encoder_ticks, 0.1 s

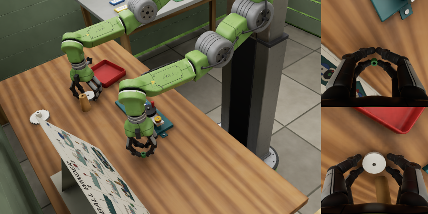R joints 6 19 34 35 146 106 10, 593 -252 865, 0 0 -100, -64 77 0, 57, tips 19 -37 146, 18 36 147, -18 37 147, -18 -37 147. L joints -2 13 40 40 37 -114 5, 584 181 890, 0 0 -100, -82 57 0, 0, tips 18 10 145, 18 -5 143, -18 -14 146, -18 14 147. Torso joints 810. Base. Camera 907 908 1780, -37 -65 -67, -82 57 -10
2118,2259,2439,2449,3712,3259,2166,57,19,-37,146,18,36,147,-18,37,147,-18,-37,147,2026,2194,2509,2505,2474,752,2101,0,18,10,145,18,-5,143,-18,-14,146,-18,14,147,810,0,0,2048

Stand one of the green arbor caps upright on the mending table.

2118,2261,2436,2447,3713,3258,2167,57,19,-37,146,18,36,147,-18,37,146,-18,-37,147,2043,2093,2603,2522,2486,735,2384,0,18,9,144,18,-5,143,-18,-4,143,-18,4,143,810,0,0,2048
